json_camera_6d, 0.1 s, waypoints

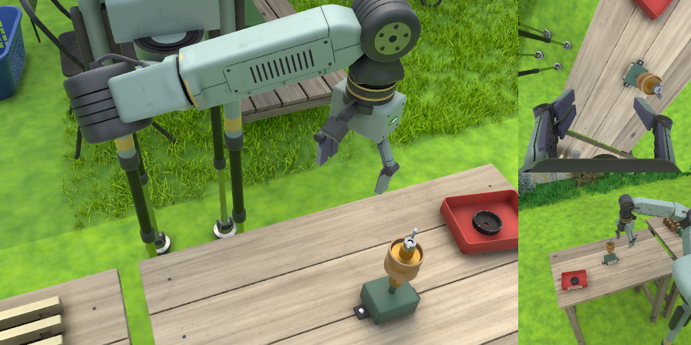R 145 -6 753, 0 69 72, 73 50 -47, 90. Base. Camera 808, 0 -69 -72
{"arm": {"position": [0.145, -0.006, 0.753], "rotation": [0.684, -0.527, 0.505, 0.730, 0.497, -0.469], "gripper": 0.090}, "base": [0.000, 0.000, 0.000]}

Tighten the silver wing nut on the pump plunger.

{"done": true}
